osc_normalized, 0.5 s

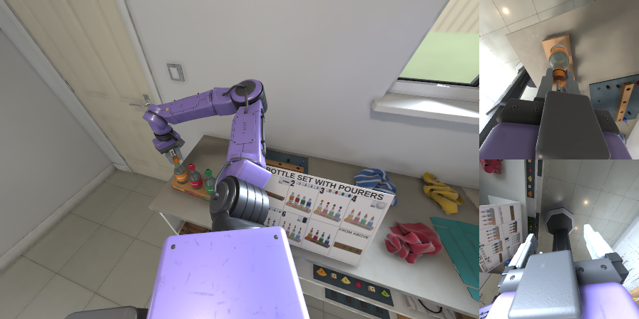R 483 -71 433, 0 0 -100, 0 -100 0, 94. L -187 606 194, 0 0 -100, 76 65 0, 26. Base. Head 85 46. Camera 57 83 703, 6 69 -72, 100 -9 0

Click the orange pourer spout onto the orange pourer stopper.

[0.000, 0.000, 0.000, 0.000, 0.000, 0.000, -1.00, 0.000, 0.000, -0.005, 0.000, 0.000, 0.000, 1.00, 0.000, 0.000, 0.000, 0.000, 0.000]
